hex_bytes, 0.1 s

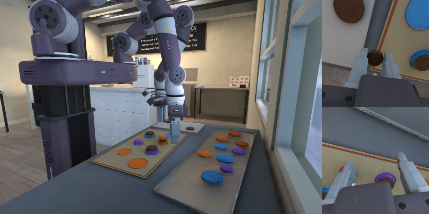R 50 223 599, 0 100 0, 0 0 -100, 71. L 2 222 853, 0 100 1, -36 1 -93, 27. Base. Camera 285, 0 18 98, 100 0 0

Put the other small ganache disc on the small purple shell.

8808FE8038077FF8823D981D91E801800800800B90800800800
